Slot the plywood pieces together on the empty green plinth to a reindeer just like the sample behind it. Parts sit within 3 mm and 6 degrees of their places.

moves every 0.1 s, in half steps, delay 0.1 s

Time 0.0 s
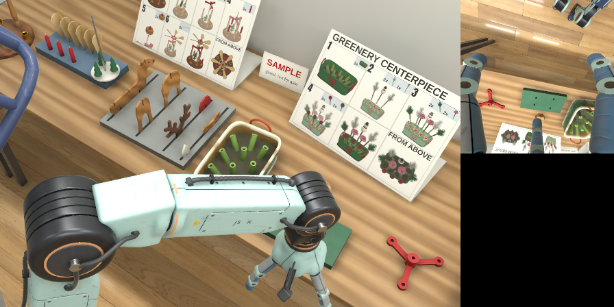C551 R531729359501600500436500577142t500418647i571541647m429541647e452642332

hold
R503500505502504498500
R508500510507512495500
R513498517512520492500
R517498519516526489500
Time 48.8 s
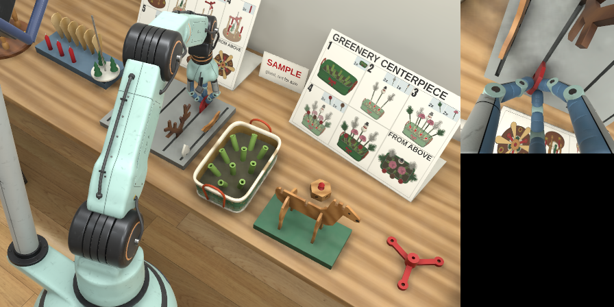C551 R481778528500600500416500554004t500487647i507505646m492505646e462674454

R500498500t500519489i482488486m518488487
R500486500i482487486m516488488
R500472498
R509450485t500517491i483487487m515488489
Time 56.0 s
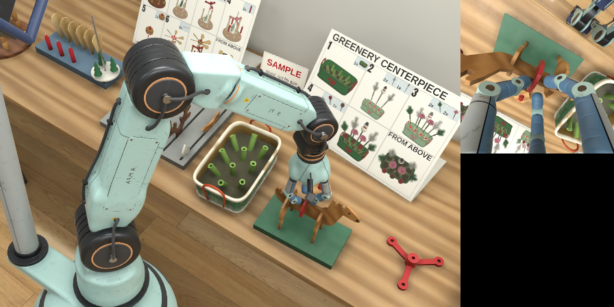C551 R546753424504600497418505556022t500481647i517510647m484509647e471646405

R476470540
R460476566
R448488588
R441500601502500502500
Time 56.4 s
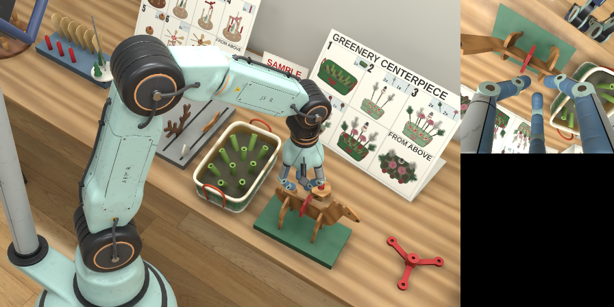C551 R539749434505600497418506556022t500481646i517510647m484509647e465645406

R439508603
R439512603504500503500
R439516601
R439518603504498503500
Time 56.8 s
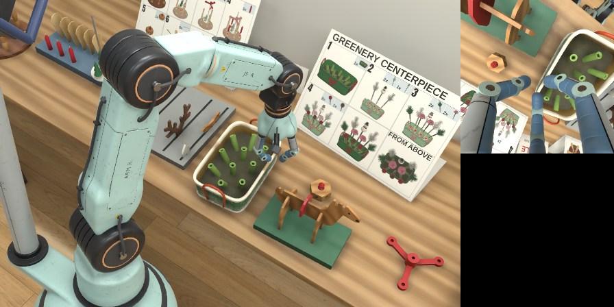C551 R524751459504600497417504556022t500481646i517510647m484509647e464646412

R439522603
R439524603
R439526601503500505500
R439528601
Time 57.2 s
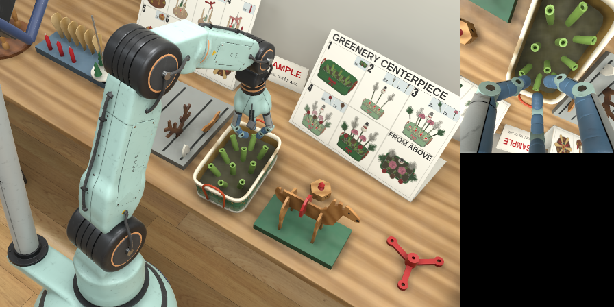C551 R512755479503600498417503556022t500481646i517510647m484509647e465650421

R441530601
R441534601
R442540597504498503500
R449544588
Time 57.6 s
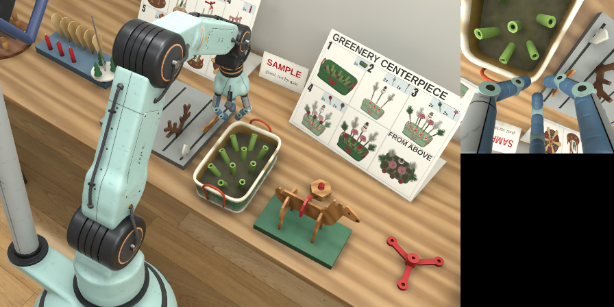C551 R497763503501600499417501555022t500481646i517510647m484509647e465657435

R459544572
R471538550
R485530526
R496518509
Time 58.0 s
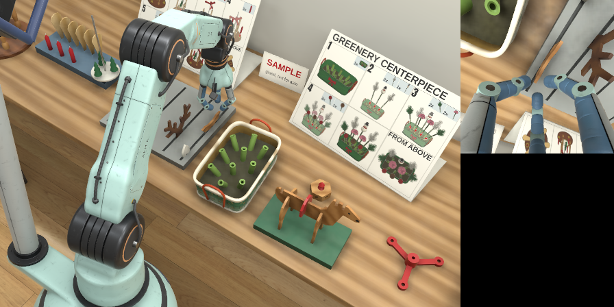C551 R490771514500600499416501555022t500481646i517510647m484509647e465664444

R500508502
hold
hold
Rt500499500i501500500m499501500
